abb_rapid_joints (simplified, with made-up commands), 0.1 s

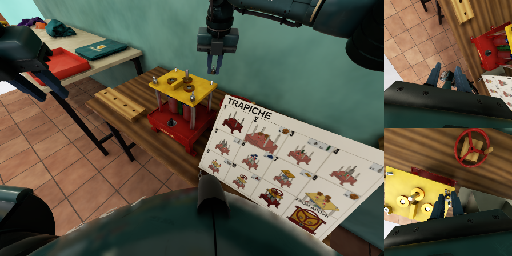R joints 111 4 -103 56 -74 86 -129, 586 -14 306, 18 0 -98, -1 -100 0, 17. L joints 127 80 -90 128 -76 109 -112, 334 342 355, 25 8 -96, 34 -94 1, 34. Torso joints 326. Base. Head 6 48. Camera 108 8 532, 66 7 -74, 11 -99 0
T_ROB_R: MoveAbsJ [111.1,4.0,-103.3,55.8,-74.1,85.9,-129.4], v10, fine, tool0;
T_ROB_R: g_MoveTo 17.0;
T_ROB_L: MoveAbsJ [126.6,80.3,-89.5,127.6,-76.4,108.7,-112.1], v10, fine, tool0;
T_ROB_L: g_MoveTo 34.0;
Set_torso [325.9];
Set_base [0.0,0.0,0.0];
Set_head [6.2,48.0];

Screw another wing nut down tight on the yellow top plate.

T_ROB_R: MoveAbsJ [110.8,4.0,-103.3,55.7,-74.2,85.8,-129.5], v20, fine, tool0;
T_ROB_R: g_MoveTo 0.0;
Set_base [0.0,-0.1,0.0];
Set_head [6.3,48.0];
